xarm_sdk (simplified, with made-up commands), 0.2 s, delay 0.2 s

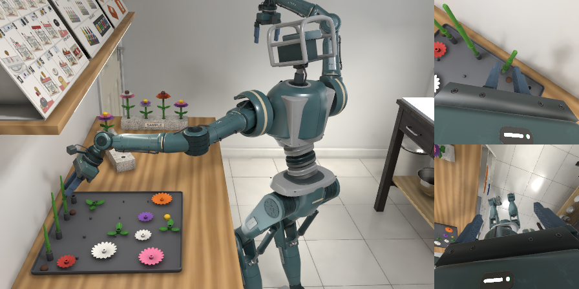R 395 -132 485, 0 0 -100, 0 -100 0, 110. L 146 904 126, 9 66 -75, 99 -14 -1, 28. Base. Camera -1088 1168 899, 73 -51 -45, -56 -83 4
right.set_servo_cartesian([395.1, -132.2, 484.6, -179.9, 0.0, -0.1])
right.set_gripper_position(850)
left.set_servo_cartesian([146.5, 904.1, 125.7, -179.2, -41.7, 81.2])
left.set_gripper_position(213)
base.move(0.0, 0.0, 0.0)

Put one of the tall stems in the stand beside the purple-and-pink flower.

right.set_servo_cartesian([395.2, -132.4, 484.5, -179.9, 0.0, -0.1])
left.set_servo_cartesian([148.6, 914.4, 116.7, -179.6, -41.8, 81.6])
base.move(-0.1, 0.0, 0.0)
